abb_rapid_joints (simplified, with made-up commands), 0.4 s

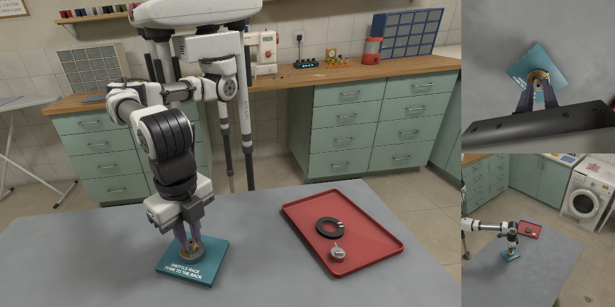R joints 71 99 -88 81 -82 94 -9, 747 -292 909, -1 -2 -100, -34 94 -1, 19. Torso joints 570. Camera 1094 -327 1275, -81 32 -49, 42 90 -10
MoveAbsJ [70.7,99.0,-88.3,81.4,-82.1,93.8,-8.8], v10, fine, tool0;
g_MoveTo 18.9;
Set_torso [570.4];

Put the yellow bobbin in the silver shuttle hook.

MoveAbsJ [70.8,98.2,-89.0,81.8,-82.8,93.0,-8.6], v30, fine, tool0;
g_MoveTo 0.0;
